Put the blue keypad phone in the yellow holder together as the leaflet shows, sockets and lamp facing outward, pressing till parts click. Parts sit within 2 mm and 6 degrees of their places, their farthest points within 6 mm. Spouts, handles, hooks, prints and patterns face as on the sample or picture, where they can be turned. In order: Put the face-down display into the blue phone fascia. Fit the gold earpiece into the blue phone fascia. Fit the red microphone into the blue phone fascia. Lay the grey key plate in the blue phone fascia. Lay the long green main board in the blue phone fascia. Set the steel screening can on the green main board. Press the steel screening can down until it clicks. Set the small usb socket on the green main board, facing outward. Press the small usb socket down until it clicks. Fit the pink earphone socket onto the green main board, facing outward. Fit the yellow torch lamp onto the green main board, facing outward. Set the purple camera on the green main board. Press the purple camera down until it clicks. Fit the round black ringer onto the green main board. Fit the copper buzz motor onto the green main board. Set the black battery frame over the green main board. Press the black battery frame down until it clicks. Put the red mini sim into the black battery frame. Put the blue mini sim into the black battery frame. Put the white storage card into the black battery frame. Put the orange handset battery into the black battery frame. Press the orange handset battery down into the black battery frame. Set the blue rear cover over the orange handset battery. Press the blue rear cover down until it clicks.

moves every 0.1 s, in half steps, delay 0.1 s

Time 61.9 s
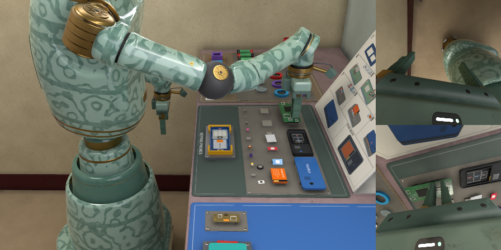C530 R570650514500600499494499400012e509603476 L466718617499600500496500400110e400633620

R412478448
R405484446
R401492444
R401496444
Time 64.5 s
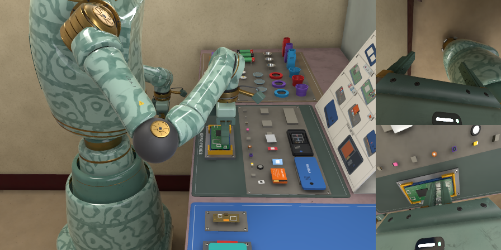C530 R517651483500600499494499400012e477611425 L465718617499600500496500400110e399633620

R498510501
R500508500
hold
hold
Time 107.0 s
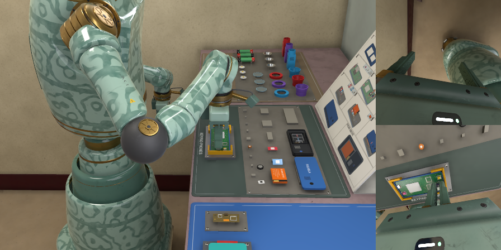C530 R512651478500600499494499400008e472607420 L465718617499600500496500400110e400633620

R498508501
R498508501
hold
R499502498
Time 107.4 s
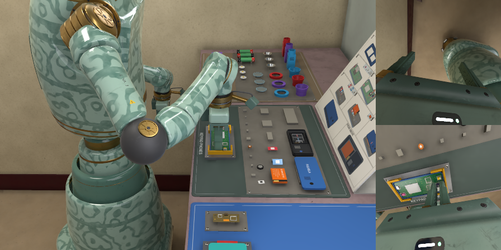C530 R512652478500600499494499400008e471608420 L465718617499600500496500400110e400633620

hold
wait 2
R500502500500500500503
hold
R500498500
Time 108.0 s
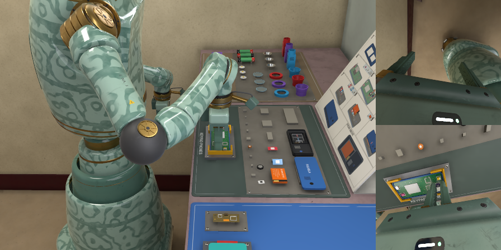C530 R512652478500600499494499400010e471608420 L465718617499600500496500400110e400633620

R500492500
R499488498
hold
hold
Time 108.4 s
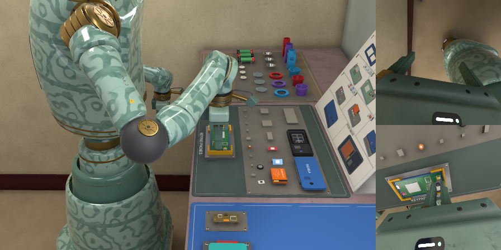C530 R512651478500600499494499400011e472607420 L465718617499600500496500400110e400633620

hold
R501500502500500500489
hold
hold
hold
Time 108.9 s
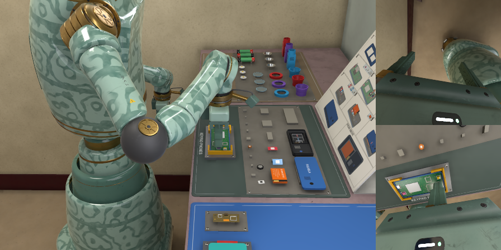C530 R512651478500600499494499400000e472607420 L465718617499600500496500400110e399633620

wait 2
R497502500
R497508500
R500512500
R500514500
R500520500
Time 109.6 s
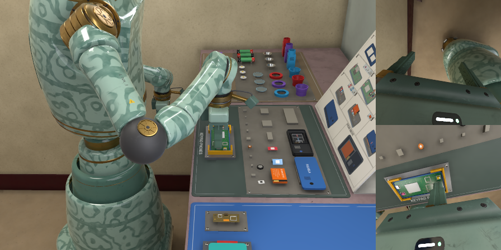C530 R512652478500600499494499400000e471608420 L465718617499600500496500400110e400633620

R500522500
R500524500
hold
R500526500
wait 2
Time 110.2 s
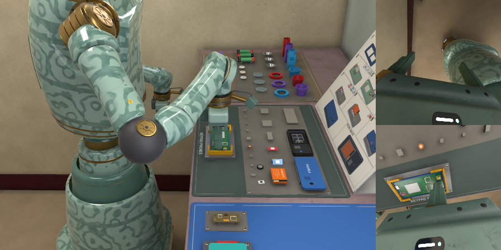C530 R512652478501600499494499400000e471608420 L465718617500600500496499400110e400633620

hold
R500508500
R500494500
R500484500
R500478500500504500500
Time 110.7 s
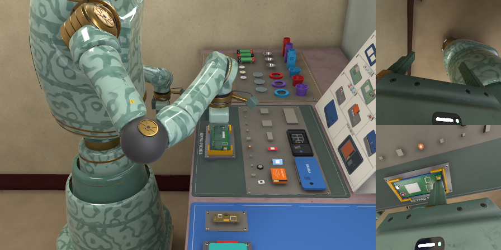C530 R512652478500600499494499400000e472607420 L466718617499600500496500400110e399633620

R505478496500520500500
R513476491500540500528
R526478481499556498500
R537482476499568498500
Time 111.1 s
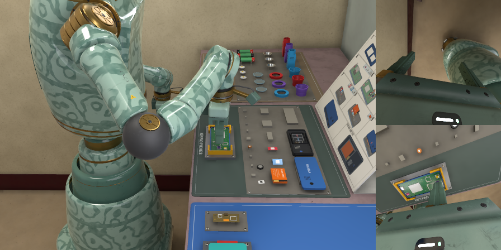C530 R514647477500600499475499403015e474602418 L465718617499600500496500400110e399633620

R545490470500578500500
R548494467500586500500
R548498467499592498500e508490501
R548500467499594498500e510494503
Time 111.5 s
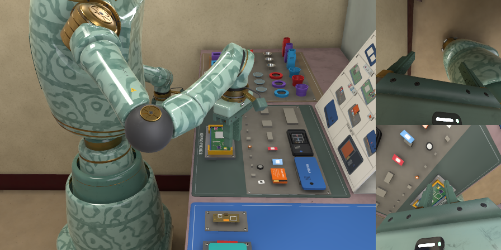C530 R522645471499600499432499426028e475599417 L465718617499600500496500400110e399633620

R545504470499596498500
R543508471499596498500
R538510474499596498500
R532512479499592498500
